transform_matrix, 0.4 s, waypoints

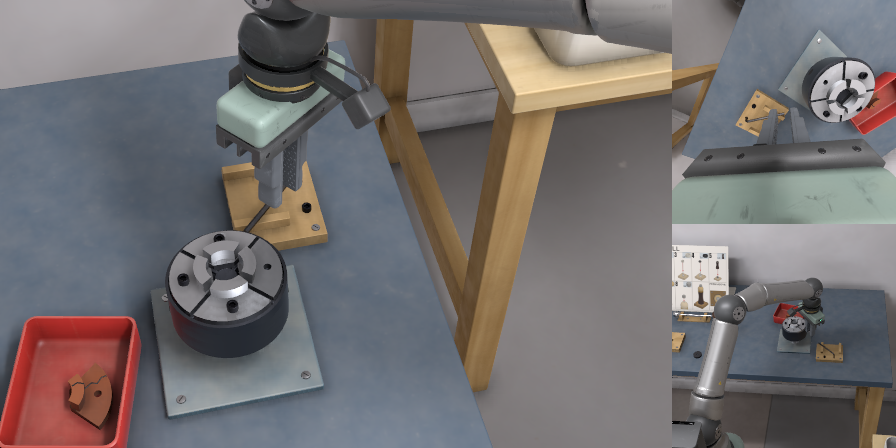R 540 -319 127, 6 3 -100, 78 63 6, 18. Camera 638 256 768, -16 -62 -77, -97 24 1
matrix: -0.627 0.776 0.058 0.540 0.778 0.627 0.027 -0.319 -0.016 0.062 -0.998 0.127; gripper: 0.018

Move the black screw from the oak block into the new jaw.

matrix: -0.937 0.349 0.012 0.507 0.349 0.937 0.005 -0.373 -0.009 0.009 -1.000 0.069
